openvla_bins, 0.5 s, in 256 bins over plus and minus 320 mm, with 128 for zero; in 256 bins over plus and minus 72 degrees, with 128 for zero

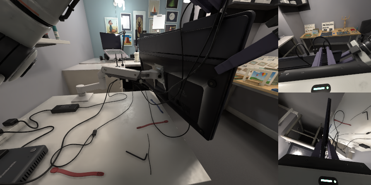R 247 -72 264, -12 27 95, -93 30 -20, 24. L 195 -231 241, 89 18 41, 31 41 -86, 17. Base. Head 7 26. Camera 400, 0 -90 -44

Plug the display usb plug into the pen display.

128 128 128 128 128 128 111 128 128 128 128 128 128 57 128 128 128 128 128
